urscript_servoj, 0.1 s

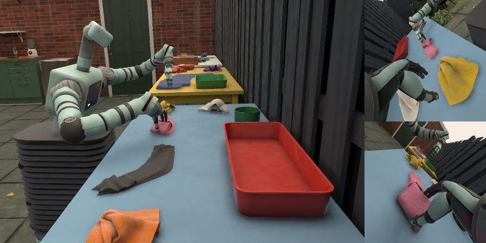R joints 46 73 -20 112 130 -64 -25, 512 -188 42, 9 33 -94, 24 91 34, 65, tips 13 1 105, 18 78 105, 3 78 105. L joints 68 78 -19 104 147 -105 1, 511 253 152, 0 0 -100, -21 98 0, 50, tips 13 -8 105, 18 -71 105, 3 -71 105. Torso joints 107. Base. Camera 683 -1428 425, -6 96 -29, 100 5 -4
servoj([0.8041, 1.2691, -0.3452, 1.9630, 2.2774, -1.1240, -0.4294]) # right
rq_move(50) # right
set_thumb([0.013, 0.001, 0.105]) # right
set_index([0.018, 0.078, 0.105]) # right
set_middle([0.003, 0.078, 0.105]) # right
servoj([1.1877, 1.3569, -0.3239, 1.8072, 2.5624, -1.8325, 0.0090]) # left
rq_move(98) # left
set_thumb([0.013, -0.008, 0.105]) # left
set_index([0.018, -0.071, 0.105]) # left
set_middle([0.003, -0.071, 0.105]) # left
set_torso([0.107])
set_base([0.000, 0.000, 0.0000])

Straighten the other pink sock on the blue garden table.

servoj([0.7555, 1.2421, -0.3301, 1.9604, 2.2559, -1.0881, -0.4701]) # right
rq_move(49) # right
set_thumb([0.013, 0.000, 0.105]) # right
set_middle([0.003, -0.070, 0.105]) # left
set_base([0.000, 0.000, -0.0002])
